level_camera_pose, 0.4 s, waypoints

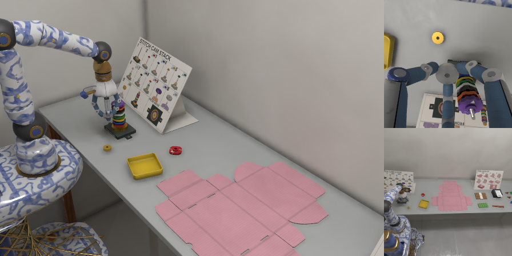R -308 804 1343, 0 100 -1, -27 1 96, 33, tips 0 -26 146, 20 12 146, -21 13 146. Base. Camera 1719, 1 54 84, 100 -2 0
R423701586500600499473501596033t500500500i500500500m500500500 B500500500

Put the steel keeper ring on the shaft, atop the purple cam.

R427691604500600500450500586018t500505498i493496497m508495497
